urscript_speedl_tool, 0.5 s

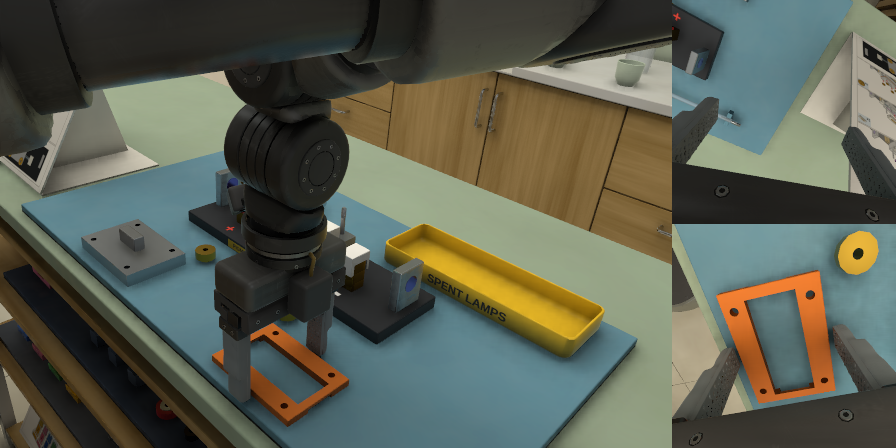R -26 382 429, 0 100 0, 70 0 71, 84. L -259 160 808, 0 100 0, -87 0 49, 110. Camera 1258, 3 48 88, 100 -7 0

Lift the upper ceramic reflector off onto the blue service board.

speedl(in_tool([0.013, 0.014, -0.061, 0.00, 0.00, 0.00]), a=5) # right
rq_move(61) # right
speedl(in_tool([0.000, 0.000, 0.000, 0.00, 0.00, 0.00]), a=5) # left
rq_move(0) # left
